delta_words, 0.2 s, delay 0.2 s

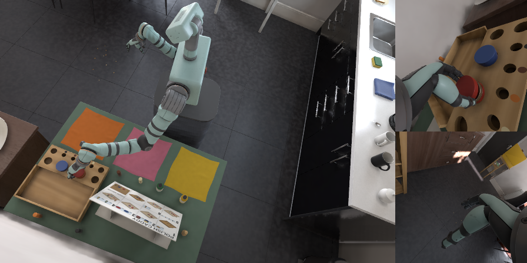R -172 1293 1155, 16 99 -3, -97 16 18, 81, tips 13 -10 103, 18 89 104, 3 90 105. L -383 1336 337, 1 100 -1, 75 0 66, 50, tips 13 -6 105, 19 -69 105, 4 -69 105. Base. Camera 2214, 17 89 42, 98 -19 0

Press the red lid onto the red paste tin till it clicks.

R right 0 tipaway 0 L left 1 down 7 away 2 tipnear 1 tipright 1 close 15t501472495i499517497m500511498
